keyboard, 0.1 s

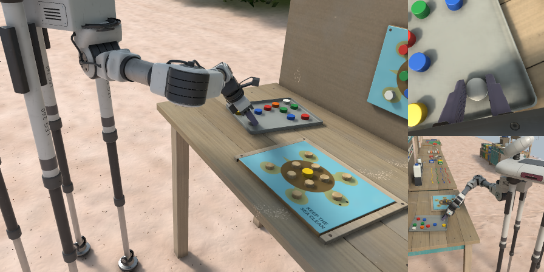R 193 548 1113, 57 81 15, 25 0 -97, 29. Base. Camera 570, 1 49 87, 100 -3 0

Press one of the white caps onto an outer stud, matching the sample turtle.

> r13 s5 e1 x29
